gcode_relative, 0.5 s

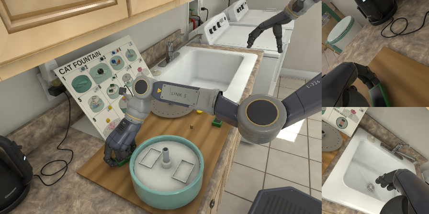R 404 -48 1145, 0 0 -100, 100 0 0, 96, tips 15 -12 123, 21 106 124, 4 106 125, -13 107 122, -28 104 102. L 596 579 948, 0 0 -100, -15 -99 0, 56, tips 15 -10 125, 24 -81 125, 7 -81 125, -10 -40 65, -22 -39 58. Base. Camera 198 817 1441, 55 -60 -58, -77 -64 -6

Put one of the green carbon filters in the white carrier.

T2 G91 G1 X-5.2 Y-1.2 Z39.9 A-0.1 B0.1 C0.5 S40.0
T2 M100 (thumb) 0.2 -8.3 -1.2
T2 M100 (index) -0.1 5.0 -0.1
T2 M100 (middle) -0.8 5.3 -0.3
T2 M100 (ring) 0.1 0.1 -4.4
T2 M100 (little) 0.6 -0.3 -2.5
